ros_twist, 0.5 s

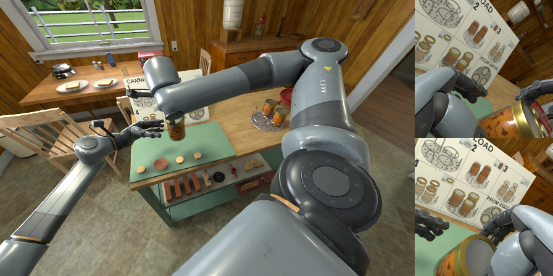R 528 -205 234, -1 1 -100, 80 -60 -1, 64, tips 18 6 124, 27 87 125, 6 85 124, -14 43 56. L 558 -139 191, -47 -88 -12, -87 43 26, 87, tips 17 6 124, 28 -97 126, 6 -99 124, -17 -99 121. Base. Head -37 46. Camera 115 -48 564, 55 -42 -72, -60 -80 0

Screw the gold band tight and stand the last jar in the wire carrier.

right_twist: {linear: {x: -0.025, y: -0.178, z: -0.016}, angular: {x: 0.01, y: -0.03, z: 0.65}}
right_gripper: {position: 0.049}
right_thumb: {thumb_x: -0.003, thumb_y: 0.001, thumb_z: 0.000}
right_index: {index_x: 0.000, index_y: 0.000, index_z: 0.000}
right_middle: {middle_x: 0.000, middle_y: 0.000, middle_z: 0.000}
right_ring: {ring_x: 0.000, ring_y: 0.000, ring_z: 0.000}
left_twist: {linear: {x: 0.014, y: 0.028, z: -0.014}, angular: {x: 0.04, y: 0.08, z: 0.00}}
left_gripper: {position: 0.088}
left_thumb: {thumb_x: 0.000, thumb_y: 0.000, thumb_z: 0.000}
left_index: {index_x: 0.000, index_y: -0.004, index_z: -0.002}
left_middle: {middle_x: 0.000, middle_y: 0.000, middle_z: 0.000}
left_ring: {ring_x: 0.000, ring_y: 0.000, ring_z: 0.000}
cmd_vel: {linear: {x: 0.000, y: 0.000}, angular: {z: 0.002}}
head: {pan: 0.00, tilt: 0.00}
